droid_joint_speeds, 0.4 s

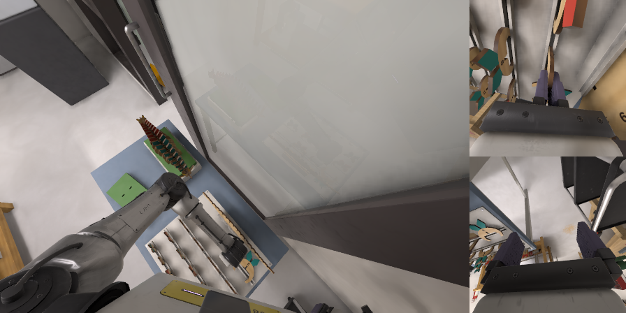R joints -66 21 18 133 -149 87 -139, -23 -370 204, -30 7 -95, -62 -77 14, 94. L joints 38 8 -125 100 40 -73 -7, 93 8 75, -16 10 -98, 82 -54 -19, 6. Torso joints 703. Camera 215 13 940, 36 9 -93, 24 -97 0

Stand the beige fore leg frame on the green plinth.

[0.00, 0.00, 0.00, 0.00, 0.00, 0.00, 0.00, 0.00, 0.16, 0.07, 0.05, 0.41, 0.06, -0.24, 0.21, 1.00, 0.001]
